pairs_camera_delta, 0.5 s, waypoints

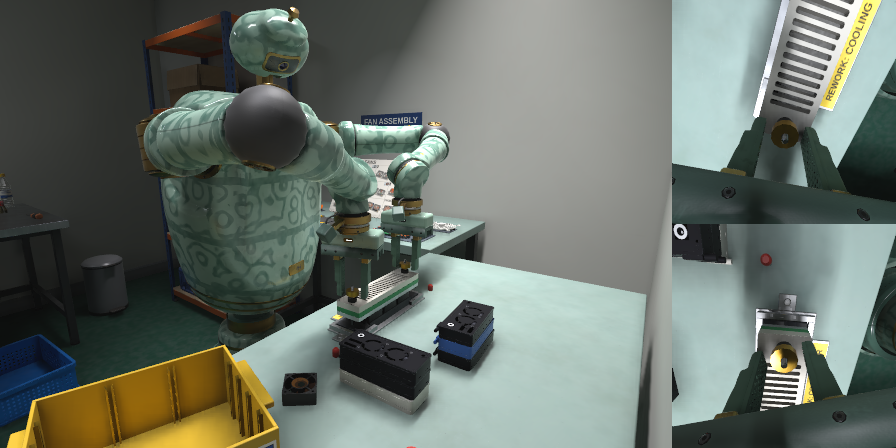R 32 128 745, 1 98 22, -93 -7 36, 37. L 163 91 898, 1 98 21, -81 -11 57, 37. Base. Camera 1179, -1 -98 -22

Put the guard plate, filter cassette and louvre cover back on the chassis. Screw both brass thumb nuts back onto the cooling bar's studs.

R: position x=+0 y=+0 z=+0 rotation rx=-0.9 ry=-66.5 rz=-15.2 | L: position x=+0 y=+0 z=+1 rotation rx=-0.5 ry=-66.6 rz=-14.3 | base forward=+0 left=+0 turn_left=+0.0
